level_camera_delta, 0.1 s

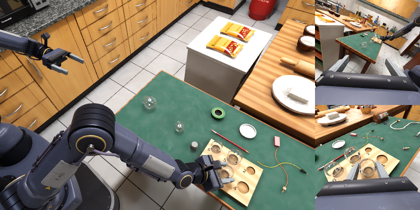R 240 726 218, 84 52 18, 21 0 -98, 49. L -402 612 673, 91 23 -36, -29 -29 -91, 110. Base. Camera 774, -2 81 59, 100 2 0

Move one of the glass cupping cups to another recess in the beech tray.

R500506500500500500494 L500500500 B500500500
